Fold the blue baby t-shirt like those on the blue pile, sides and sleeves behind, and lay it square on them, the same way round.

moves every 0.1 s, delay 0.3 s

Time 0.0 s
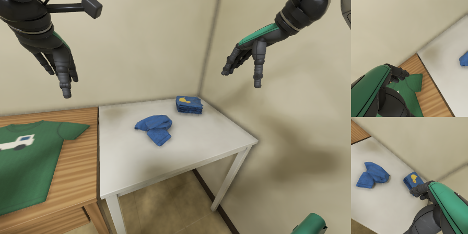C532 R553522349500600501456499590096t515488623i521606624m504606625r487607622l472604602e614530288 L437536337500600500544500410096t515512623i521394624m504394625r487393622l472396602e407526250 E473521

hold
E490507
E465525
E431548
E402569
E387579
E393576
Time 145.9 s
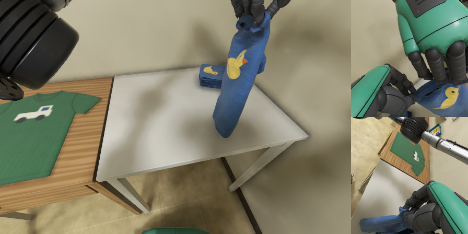C548 R543511315509599513401508509000t515543623i521556626m504554625r487550622l473552609e611514270 L543514340517599495401516499000t517457623i521442626m504447624r487451622l473449610e462510291 E500534

R505503499 L505504500
R504503500 L505504501
R505504500 L506504500
R506503500 L506503499
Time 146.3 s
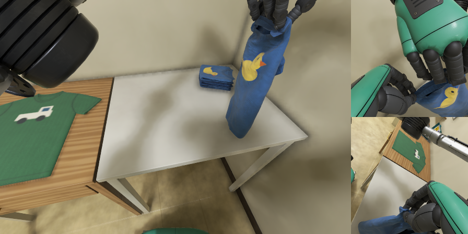C548 R549512315509599513401508509000t515543623i521556626m504554625r487550622l473552609e614517267 L549516340518598496402518499000t517457623i521442626m504447624r487451622l473449610e467510290 E500534

R504501499 L504502499
L501500500
Le499492497
Le498492497
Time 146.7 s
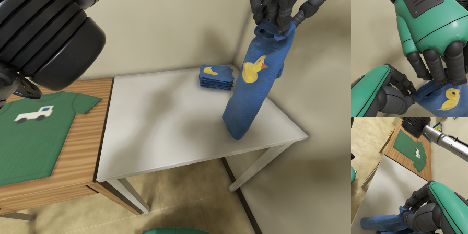C548 R551514315510599513401508509000t515543623i521556626m504554625r487550622l473552609e615518266 L551517340518598496402518498000t517457623i521442626m504447624r487451622l473449610e468510289 E500534

Le498492497
Le498492497
hold
hold
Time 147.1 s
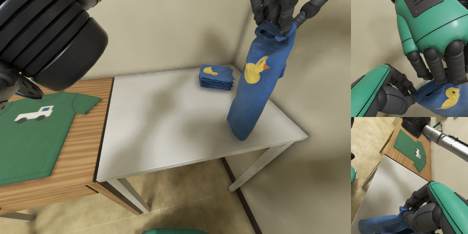C548 R551514315510599513401508509000t515543623i521556626m504554625r487550622l473552609e615518266 L551517340518598496402518498000t517457623i521442626m504447624r487451622l473449610e469510289 E500534

hold
R500500500
hold
hold
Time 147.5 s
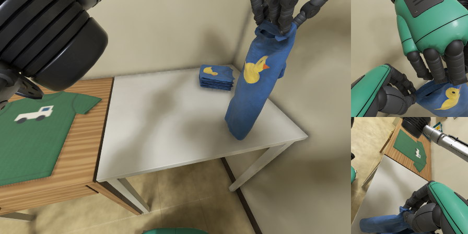C548 R551514315510599513401508509000t515543623i521556626m504554625r487550622l473552609e615518266 L551517340518598496402518498000t517457623i521442626m504447624r487451622l473449610e469510289 E500534

hold
hold
hold
hold
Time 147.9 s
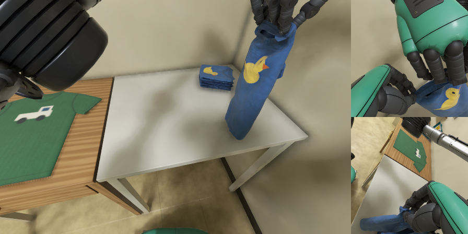C548 R551514316510599513401508509000t515543623i521556626m504554625r487550622l473552609e615518266 L551517340518598496402518498000t517457623i521442626m504447624r487451622l473449610e469510289 E500534

hold
hold
hold
hold
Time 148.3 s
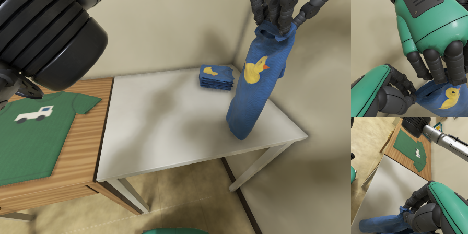C548 R551514316510599513401508509000t515543623i521556626m504554625r487550622l473552609e615518266 L551517340518598496402518498000t517457623i521442626m504447624r487451622l473449610e469510289 E500534

hold
hold
hold
hold
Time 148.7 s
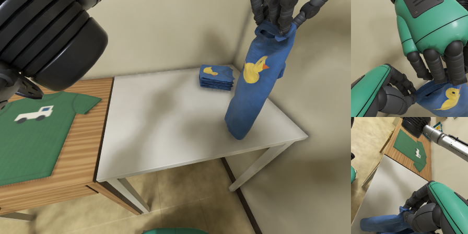C548 R551514316510599513401508509000t515543623i521556626m504554625r487550622l473552609e615518266 L551517340518598496402518498000t517457623i521442626m504447624r487451622l473449610e469510289 E500534

hold
R493504499500499499500 L493504500
R487508499 L487508500e476507509
R483511500500500498500 L483511500499500499500e469507509
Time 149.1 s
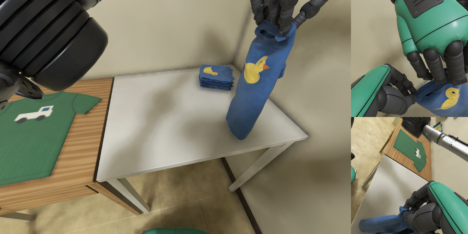C548 R551514315510599513401508509000t515543623i521556626m504554625r487550622l473552609e615518266 L551517340518598496402518498000t517457623i521442626m504447624r487451622l473449610e469510289 E500534

R483511500 L483510500e471505506
R483510500500500499500 L484510499e474507505
R484510499499500499500 L485510499500500499500e476509505
R484510499 L485511499
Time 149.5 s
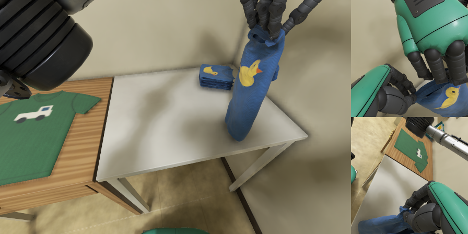C548 R546517315512598513401511509000t515543623i521556626m504554625r487550622l473552609e613518268 L546520340519598495402519498000t517457623i521442626m504447624r487451622l473449610e458512292 E500534

R484511500500500499500 L484511500499500499500
R482513500500500498500 L483512500499500498500
R481515499 L482514500500500498500
R481516500500500498500 L481516500
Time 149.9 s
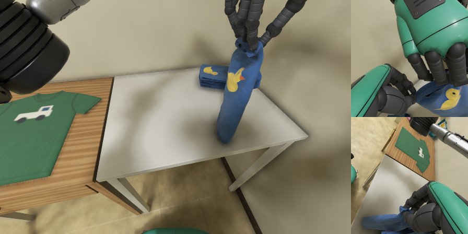C548 R538522315513598512401512509000t515543623i521556626m504554625r487550622l473552609e611518271 L539526340520598495402520498000t517457623i521442626m504447624r487451622l473449610e448516294 E500534

R481516500 L482516500500500499500
R481516500500500499500 L482516500500500498500
R481517499500500499500e493499506 L482516500
R481517499500500498500 L481516500500500499500
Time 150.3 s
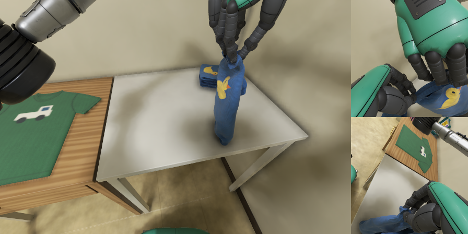C548 R531528316516598512401515508000t515543623i521556626m504554625r487550622l473552609e608519274 L532531340522597495402522498000t517457623i521442626m504447624r487451622l473449610e439522295 E500534

R481516499 L481515499500501499500
R481516500500500498500 L482516500500501498500
R481516500 L482516500
R480516500500500498500 L482516500500500499500
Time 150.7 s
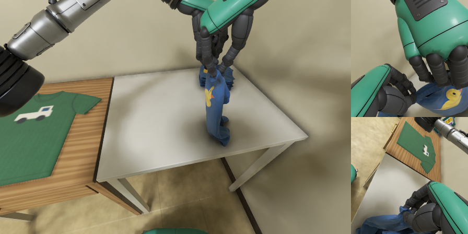C548 R524535316518598512402517508000t515543623i521556626m504554625r487550622l473552609e605520277 L525538341524597495403524498000t517457623i521442626m504447624r487451622l473449610e430529294 E500534

R480516499 L481516500500500499500
R481516500500500499500 L482516500499500498500
R481517499500500499500 L482516500
R481517500500500498500 L482515500500500499500
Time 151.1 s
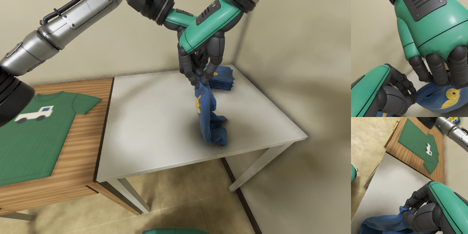C548 R516542316521597512402520508000t515543623i521556626m504554625r487550622l473552609e600521281 L517545341526596495403526499000t517457623i521442626m504447624r487451622l473449610e423534292 E500534

R481516500 L481515500500500499500
R481515499500500498500 L481516500500500498500
R481516499e485500508 L482516500
R481517500500500499500e486500507 L482516500500500499500
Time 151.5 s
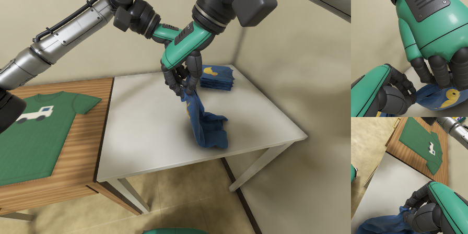C548 R508549316523597511403522508000t515543623i521556626m504554625r487550622l473552609e594523285 L510552341528596495404528499000t517457623i521442626m504447624r487451622l473449610e417539289 E500534

R481516500500500499500 L482516500500500499500
R481516499500500498500 L482516499500500499500
R481517499 L482516499500500499500
R482517500500500499500 L482515500500500499500
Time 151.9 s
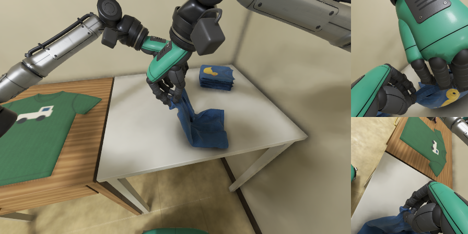C547 R499557316525596511403524508000t515543623i521556626m504554625r487550622l473552609e588523289 L501559341530595495405530498000t517457623i521442626m504447624r487451622l473449610e411544286 E500534

R482517500500500499500 L482516500500500499500
R482516500500500499500 L483515500500500499500
R481516499500500498500 L482515500500500499500
R481516499 L482516500
